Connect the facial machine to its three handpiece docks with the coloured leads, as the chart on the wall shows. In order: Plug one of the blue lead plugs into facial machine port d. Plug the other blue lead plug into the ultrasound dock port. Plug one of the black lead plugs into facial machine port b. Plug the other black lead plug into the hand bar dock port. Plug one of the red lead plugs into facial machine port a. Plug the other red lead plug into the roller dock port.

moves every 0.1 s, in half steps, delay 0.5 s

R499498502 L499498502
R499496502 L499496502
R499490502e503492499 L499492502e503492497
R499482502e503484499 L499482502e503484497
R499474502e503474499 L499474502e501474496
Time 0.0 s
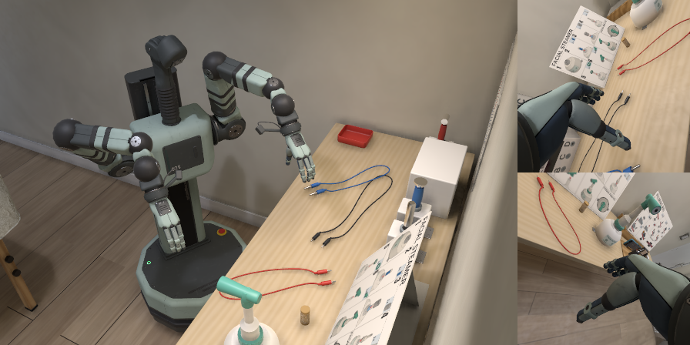C538 R435737481500600500549500413081t513490603i518589604m503590605r489590602e362682531 L523724537500600501450500587081t513510603i518411604m503411605r489410602e461668607

R499466502e503468499 L499466504e501468496
R501458503e503462499 L499460504e503460499
R501452504e503458499 L501452503e504458499
R499446504e504454501 L501446503e504456499
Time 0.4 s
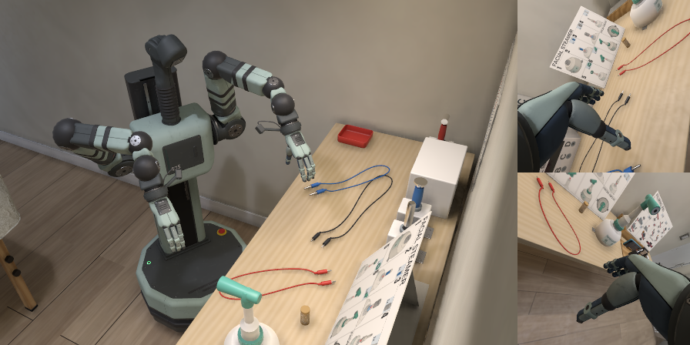C538 R435735481500600500549500413081t513490603i518589604m503590605r489590602e362680531 L522722536500600501450499587081t513510603i518411604m503411605r489410602e461666607

R499446502e504454501 L499448502e503456499
R499454502e503456499 L499454502e503458499
R499460502e503460499 L499458502e503458497
R499458502e503460499 L499458502e503460497
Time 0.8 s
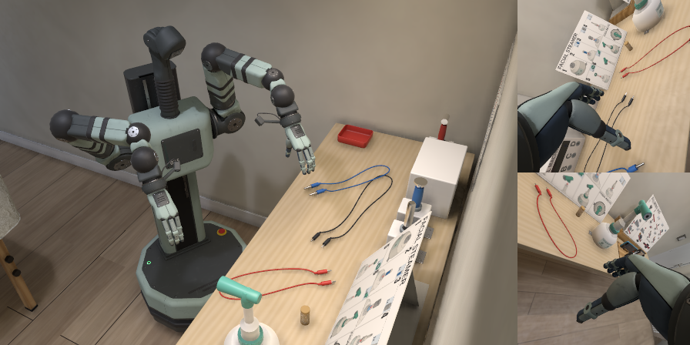C538 R435726481500600500549500413081t513490603i518589604m503590605r489590602e362672531 L522714536500600501450500587081t513510603i518411604m503411605r489410602e461658607

R499456502e503460499 L499456502e503460499
R499458502e503460499 L499458502e503460499
R499460502e503460499 L499460504e501460496
R501458503e503460499 L499458504e501460496
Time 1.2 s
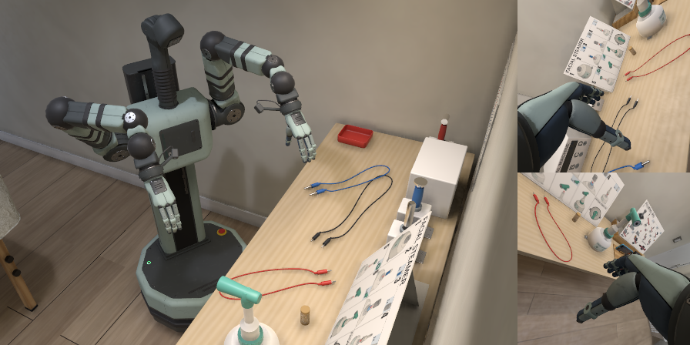C538 R435716481500600500549500413081t513490603i518589604m503590605r489590602e362662532 L523704536500600501450499587081t513510603i518411604m503411605r489410602e461649607

R501456504e503460499 L501458503e503460497
R499458504e503460499 L501458503e503460497
R499460502e501460498 L499460502e503460497
R499460502e501460496 L499460502e503460497
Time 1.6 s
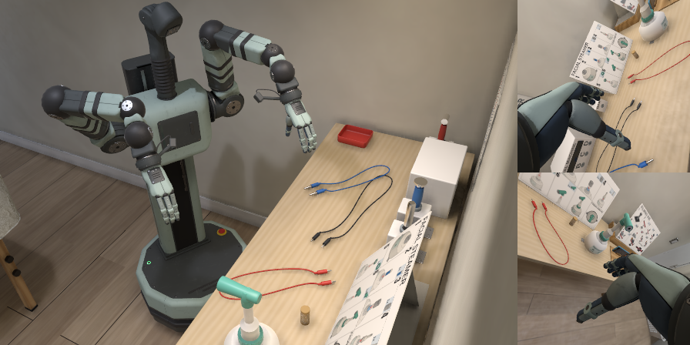C538 R435708481500600500549500413081t513490603i518589604m503590605r489590602e362654532 L522695536500600501450499587081t513510603i518411604m503411605r489410602e461640607

R499456502e503460497 L499456502e503458499
R499456502e503458499 L499456504e503458497
R499456502e503458499 L499456504e503458497
R499458504e503458499 L499458502e503458497
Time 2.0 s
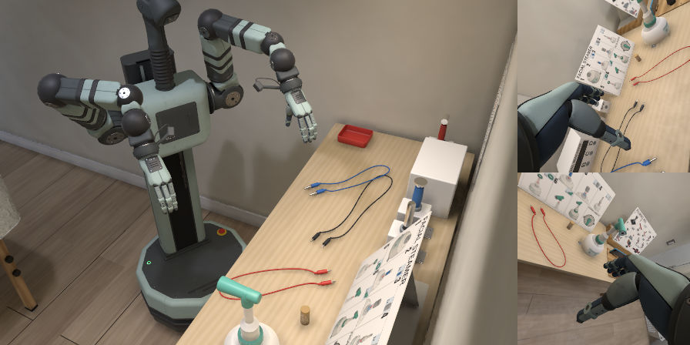C538 R435699481500600500549500413081t513490603i518589604m503590605r489590602e362645532 L523686536500600501450499587081t513510603i518411604m503411605r489410602e461632607

R499456504e503458499 L499458502e503458497
R499456502e503458499 L499456502e503458497
R501454503e503458497 L501456504e503458497
R501458503e503458497 L501458504e503458497
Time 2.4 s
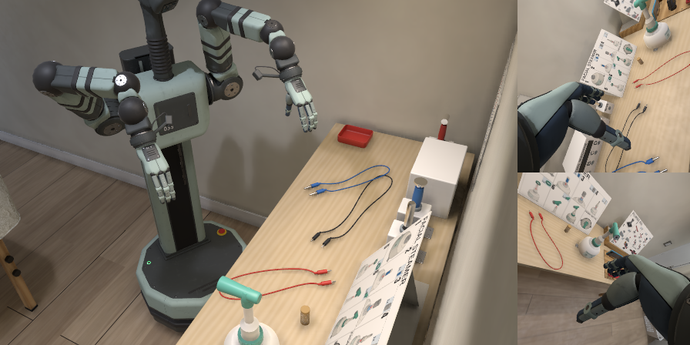C538 R435690481500600500549500413081t513490603i518589604m503590605r489590602e362636532 L522677537500600501450499587081t513510603i518411604m503411605r489410602e461623608

R499456502e503458499 L499456502e503458497
R499456504e503458499 L499456502e503458497
R499456504e503458499 L499458502e503458497
R499454502e503458499 L499456504e503458497
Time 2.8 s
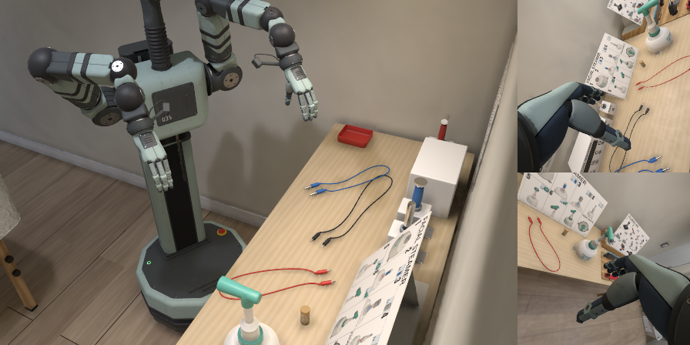C538 R435681481500600500549500413081t513490603i518589604m503590605r489590602e362627532 L523668536500600501450499587081t513510603i518411604m503411605r489410602e461614608

R499456502e503458499 L499456504e503458497
R501458504e503460497 L499458504e501458496
R499464504e502460494 L499462502e502458494
R499470502e502464494 L499470502e503462492
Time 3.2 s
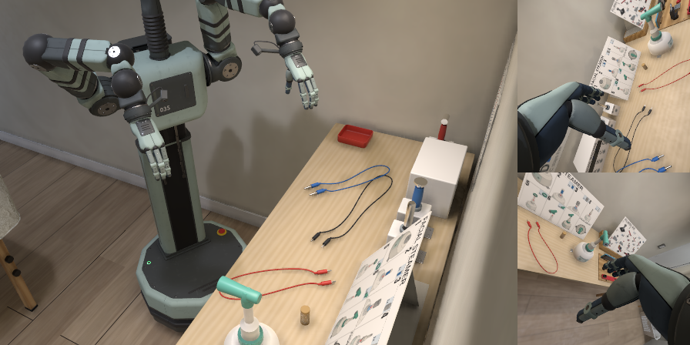C538 R435672481500600500549500413081t513490603i518589604m503590605r489590602e362618532 L523659536500600501450500587081t513510603i518411604m503411605r489410602e461604608

R499478502e501476496 L499480502e502474494
R499488502e503488497 L501488503e503488497
hold
hold
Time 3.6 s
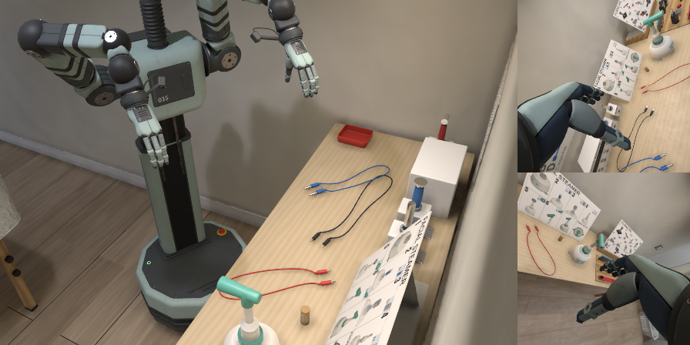C538 R435663481500600500549500413081t513490603i518589604m503590605r489590602e362609531 L522651536500600501450500587081t513510603i518411604m503411605r489410602e461595607

L499498504
hold
hold
B502500502
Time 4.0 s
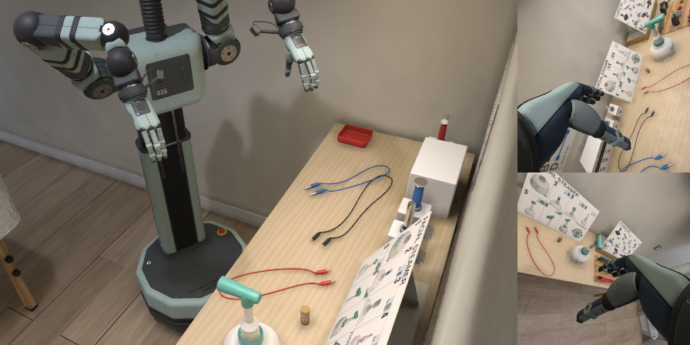C538 R435661481500600500549500413081t513490603i518589604m503590605r489590602e361605531 L523648536500600501450499587081t513510603i518411604m503411605r489410602e461592607

B507500509
B516500521
B525501533
B534501543
B541502551
B547502559
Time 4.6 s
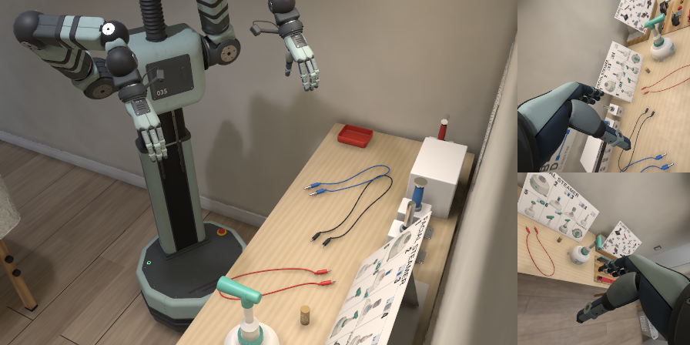C538 R436660481500600500550500413081t513490603i518589604m503590605r489590602e363605530 L523648537500600501450500587081t513510603i518411604m503411605r489410602e462592606

B551503565
B552503568
B553504568
B552504567
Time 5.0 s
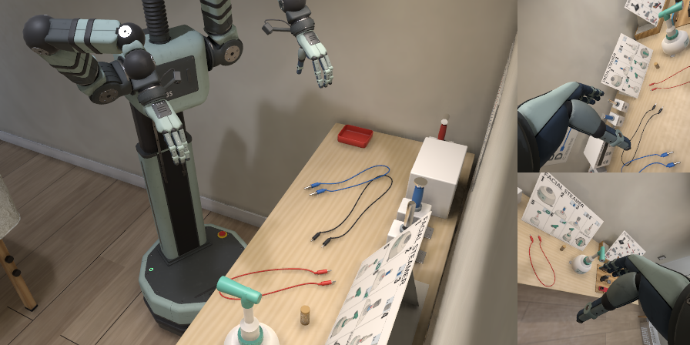C538 R456660475500600500558500419081t513490603i518589604m503590605r489590602e381605513 L537648539500600501441500581081t513510603i518411604m503411605r489410602e471592601

B550503564
B546502559
B541502552
B533502543
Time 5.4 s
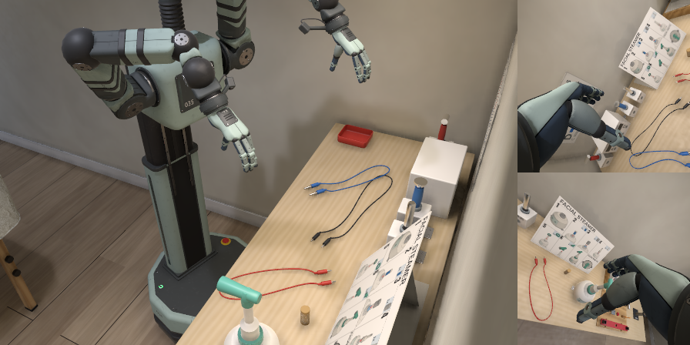C538 R496661468500600500573500432081t513490603i518589604m503590605r489590602e415605492 L563648547500600501427499568081t513510603i518411604m503411605r489410602e485592596

B525501532
B516500521
B507500509
hold
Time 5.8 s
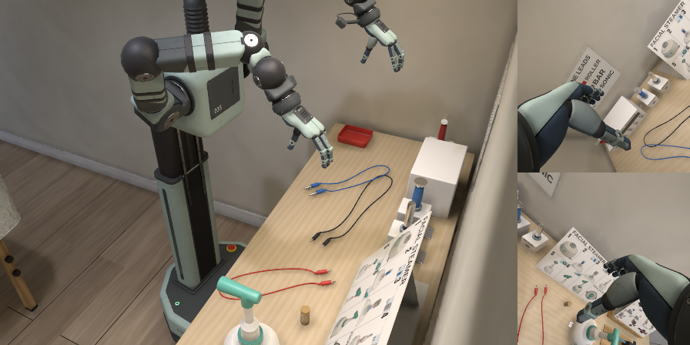C538 R534661469500600500584500446081t513490603i518589604m503590605r489590602e448605479 L586648559500600501416499554081t513510603i518411604m503411605r489410602e499592593

hold
hold
hold
hold
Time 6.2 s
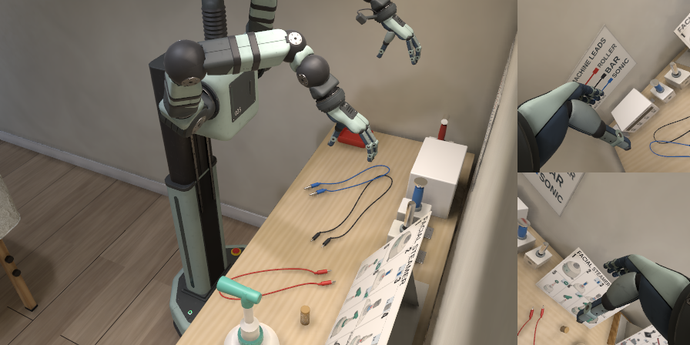C538 R552660473500600500588500453081t513490603i518589604m503590605r489590602e462605475 L596648567499600500411499546081t513510603i518411604m503411605r489410602e505591593

hold
hold
hold
hold
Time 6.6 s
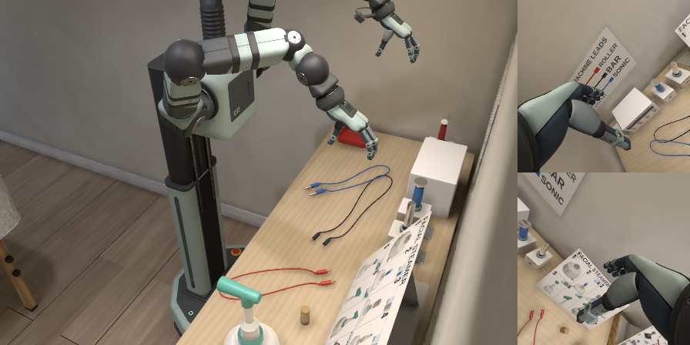C538 R550660473500600500588500453081t513490603i518589604m503590605r489590602e462605475 L594648567500600501411500546081t513510603i518411604m503411605r489410602e505592593

hold
hold
Li499500500m500510501r500506501
Li497500500m500537490r500528499
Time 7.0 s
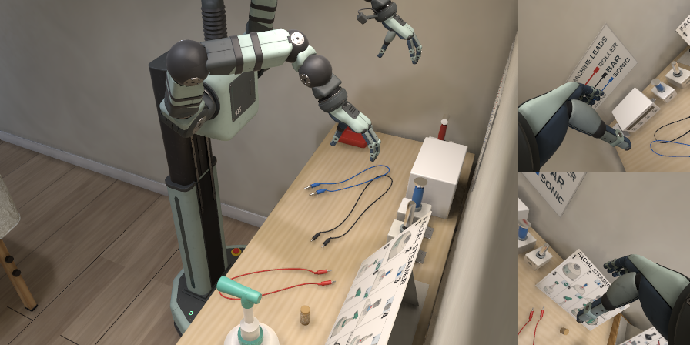C538 R551661473500600500588500453081t513490603i518589604m503590605r489590602e462605475 L595648566500600501411499546081t513510603i518411604m503411605r489410602e505592593

Li496500500m501549470r501552479
Li496500500m502538462r502548457
Lm502518470r500527459
Lm501504486r500505475
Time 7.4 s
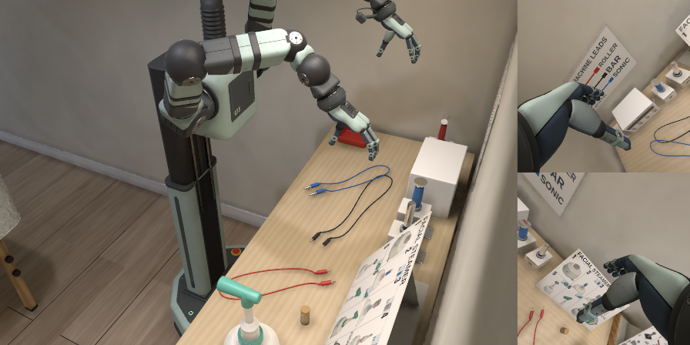C538 R551660473500600500588500453081t513490603i518589604m503590605r489590602e462605475 L595648566500600501411499546081t513510603i518411604m503411605r489410602e505592593

Lm500502494r501499491
Lm500500496r501500495
L492510504500502500500t500497501i500503501
L483536507497506501500t500494501i500507500e503504491
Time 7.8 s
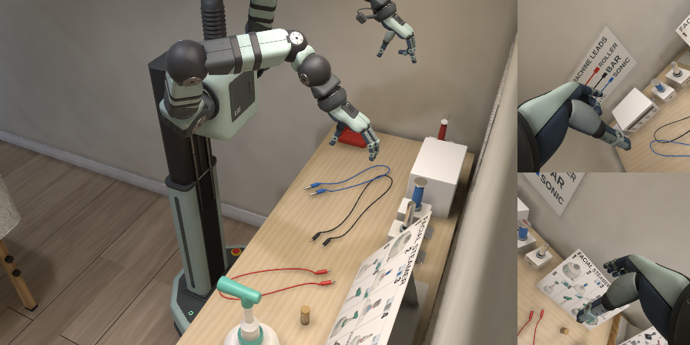C538 R551660473500600500588500453081t513490603i518589604m503590605r489590602e462605475 L595648567500600501411499546062t513510603i513411604m505461573r490465573e505592593

L471564509496512505500t500491500i500510496e506504489
L464588512494516506500t500490495i500510491
L459602513494518506500t500489490i500509488
L457606514494518506500t500489487i500509490
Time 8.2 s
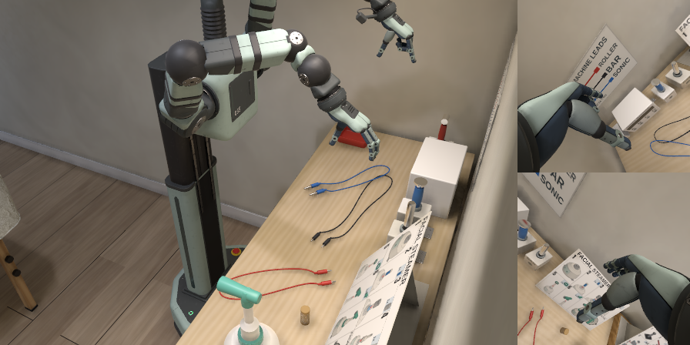C538 R551660473500600500588500453081t513490603i518589604m503590605r489590602e462605475 L595648566500600501412499547060t513511603i513412604m505463563r492466556e505592593

L457606512494518506500t500490490i501509494
L457604512494518506500t500490495i501510498
L462604510495520507500t501490498i501505500
L469606510495518507500t500495499i500505500
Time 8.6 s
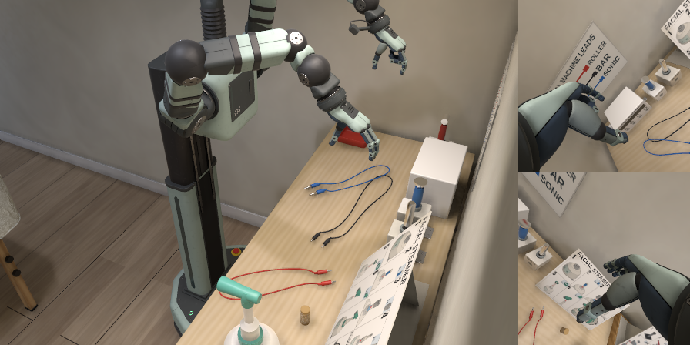C538 R551660473500600500588500453081t513490603i518589604m503590605r489590602e462605475 L589663568496600497416498555042t513499602i513426599m505463563r492466555e507592592

L471608509493518508500i500504500
L471606509493518508500
L466606511494520506500t500499500e600560511
L457604514494520506500t501497500i500501500
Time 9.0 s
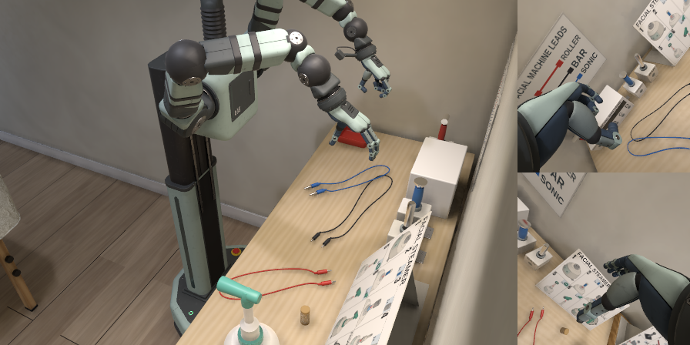C538 R551660473500600500588500453081t513490603i518589604m503590605r489590602e462605475 L580686570491599494425497566023t513486591i514437591m505463563r492466555e517594593

L450604516494518506500
L443604516494518506500t501497499i501505498m500500499
L441606517495518507500t500500501i500501500m500501500
L441606515495520507500t500499500i500501500m500501500
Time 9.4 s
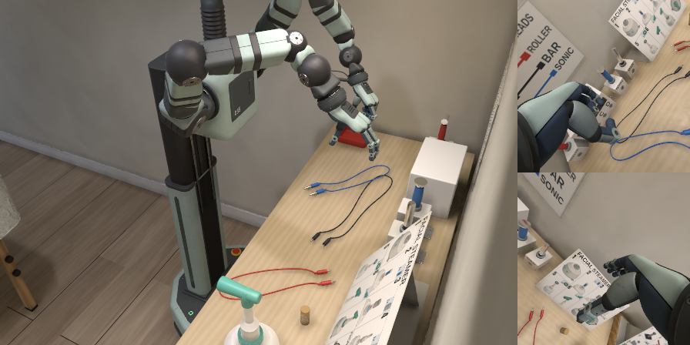C538 R551660473500600500588500453081t513490603i518589604m503590605r489590602e462605475 L574708571484598491435497576017t513483590i514442592m505463563r492466555e538604596

L444606514494520506500i500498501m500500501
L448604513494518506500t500499500
L457594512494516504500m500499500
L467574509496514505500
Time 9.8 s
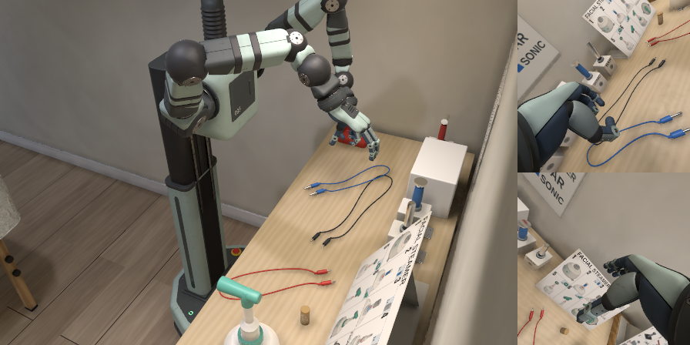C538 R551660473500600500588500453081t513490603i518589604m503590605r489590602e462605475 L563731574478597489446497584013t514479590i515445591m505463562r492466555e557623601

L476550506497510503500
L487524502
hold
L497500501
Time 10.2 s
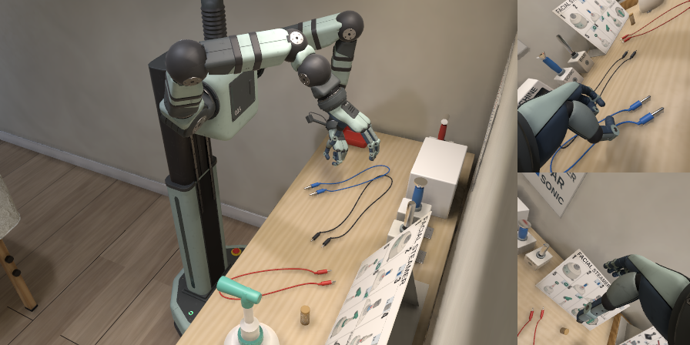C538 R551660473500600500588500453081t513490603i518589604m503590605r489590602e462605475 L552753577472595488458499591013t514479590i515443591m505464563r492466555e568648606

hold
hold
hold
hold
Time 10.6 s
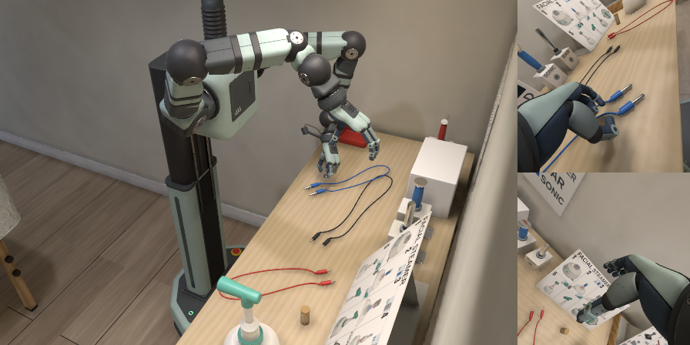C538 R551660473500600500588500453081t513490603i518589604m503590605r489590602e462605475 L548762578470595488464500593013t514478590i515443591m505463562r492466555e569656607

hold
L497498501
hold
L497498501
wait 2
L488510492500498500500
L478524484500496500500
L473530480500494500500
L475530480e497538478
L483530488
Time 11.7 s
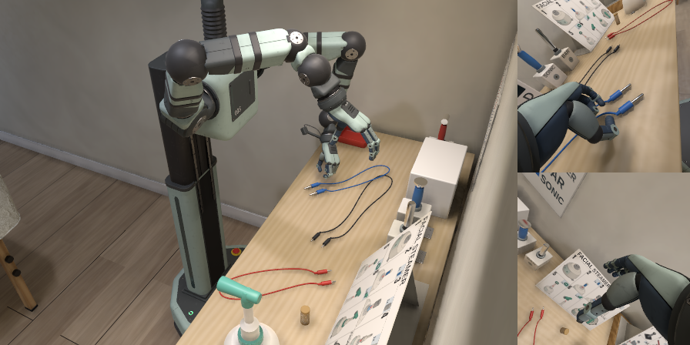C538 R551660473500600500588500453081t513490603i518589604m503590605r489590602e462605475 L548762578470595488463500593013t514478590i515443591m505463562r492466555e569656607

L489530494500498500500
L494524500
L497518503
L499508502
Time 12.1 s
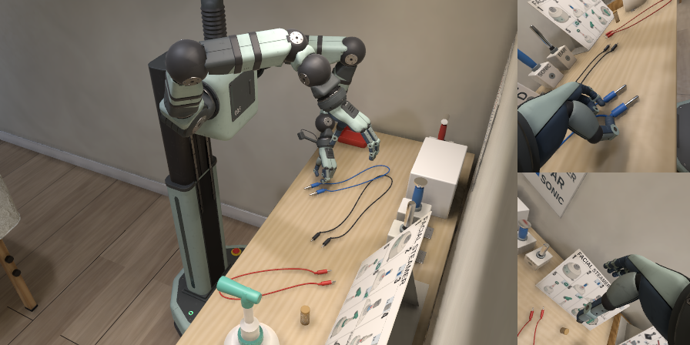C538 R551660473500600500588500453081t513490603i518589604m503590605r489590602e462605475 L544767575470594487461500592013t514478590i515443591m505463562r492466555e569663604

Li499499501
Lm500501500
hold
Lt499501501
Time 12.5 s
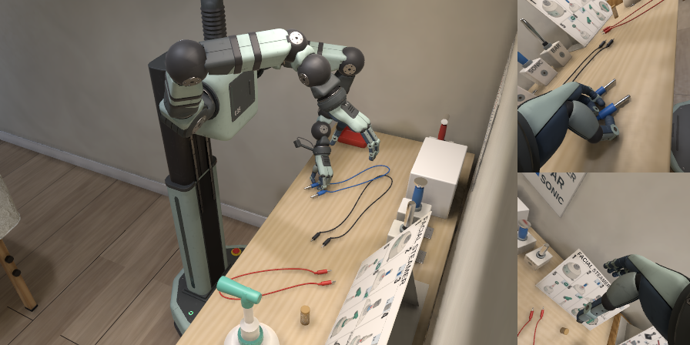C538 R551660473500600500588500453081t513490603i518589604m503590605r489590602e462605475 L542773573470594487460500591012t514478590i515443591m505463562r492466555e568668603

Lt499501502
Lt499500501i499500501
L499500502t500496501i500504501
L499492502
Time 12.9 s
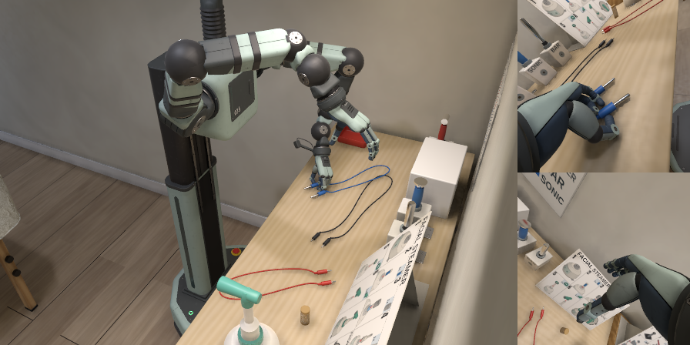C538 R551660473500600500588500453081t513490603i518589604m503590605r489590602e462605475 L542773573470594487460500591012t515478590i515444591m505463562r492466555e568668603

L499492502t500496500i500504500
Lt500497500i501505500
Li501505500
Lt500498500i501505500m500499500
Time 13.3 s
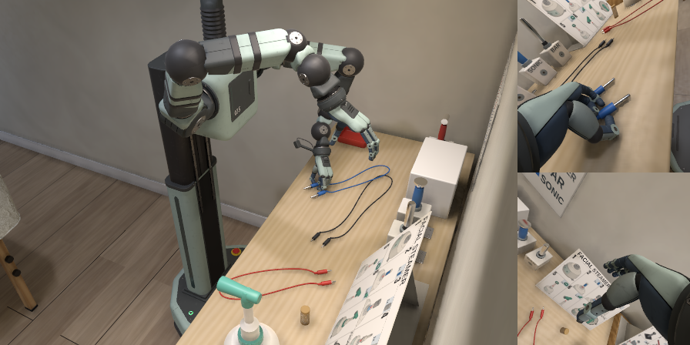C538 R551660473500600500588500453081t513490603i518589604m503590605r489590602e462605475 L542773573470594487460500591012t515478590i514444591m505464562r492466555e568667603

L497498501t500499498i500503498
Lt501489494i502511493m500500498r500499499
Lt503481488i504518487m500500497r500500497
L499496502t503478486i504519485
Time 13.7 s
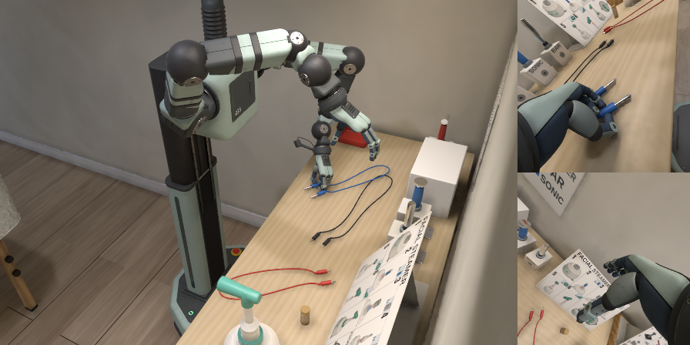C538 R551660473500600500588500453081t513490603i518589604m503590605r489590602e462605476 L543772573470594487460500592005t515474591i515449592m505464562r492466555e569667603

L497478501500492500500t503477486i505521484m500500497r500500498
L500458500502480501500m500500497r500500498
L514440497502468501500r500500498
L528432493502458501500t503477485m500500497r500500498
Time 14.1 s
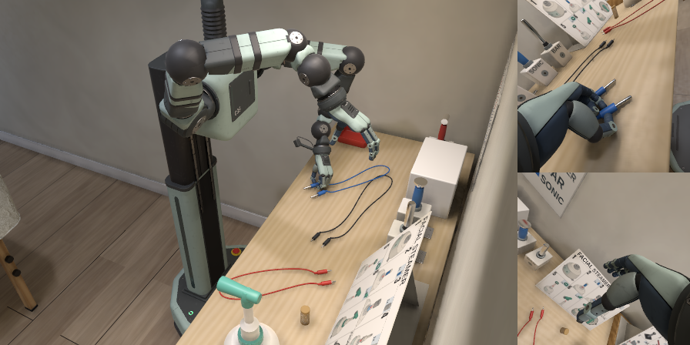C538 R551660473500600500588500453081t513490603i518589604m503590605r489590602e462605475 L543772573470594487460500592003t515473590i516452591m505463561r492466555e569667603

L535448491501450503500
L533472491501446504500m500500498r500500498
L533488491501446504500
L538492488501444504500i505522483m500499498r500499498
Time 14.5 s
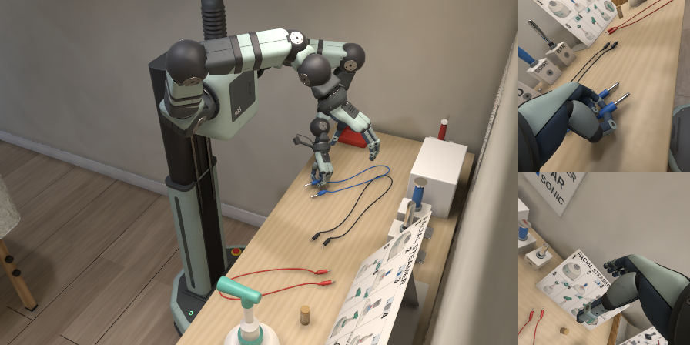C538 R551660473500600500588500453081t513490603i518589604m503590605r489590602e462605476 L543766573471594485451499587002t515472590i515452592m505463557r492466551e569660605

L541494487501444504500
L541494487501444504500
L541496487501446504500
L541496487499448504500i505522482r500499499
